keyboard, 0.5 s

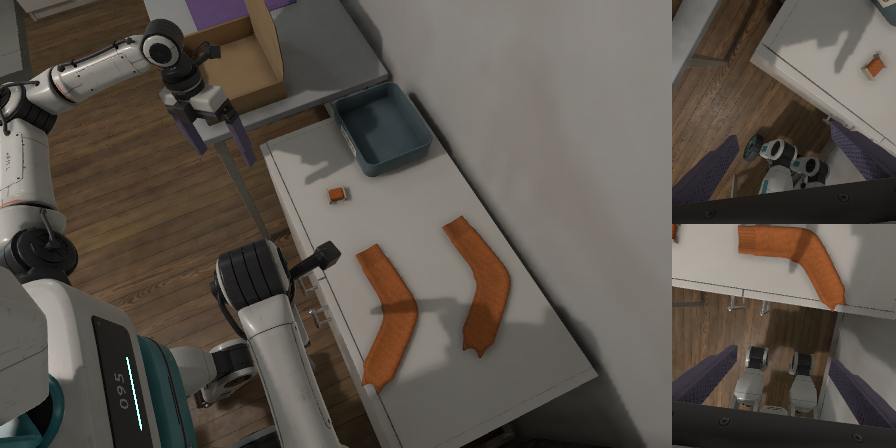R -103 651 130, 0 100 0, 40 0 -92, 128. L -278 733 522, 15 97 -20, 90 -22 -38, 128. Base. Camera 855, -4 90 43, 100 5 0

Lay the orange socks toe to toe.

L> d59 f4 s59 k4 q12 j2
